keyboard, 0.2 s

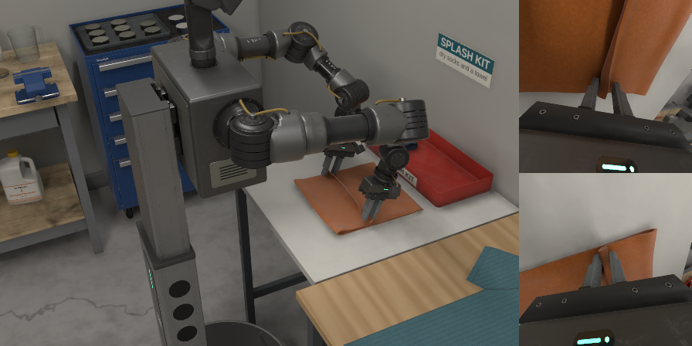R 269 1123 1424, -31 94 -13, -87 -34 -36, 16. L 174 1124 1660, -31 94 -13, -87 -34 -36, 25. Base. Camera 1990, -3 56 83, 100 5 0

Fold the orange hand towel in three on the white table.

R> f1 z22 L> z13
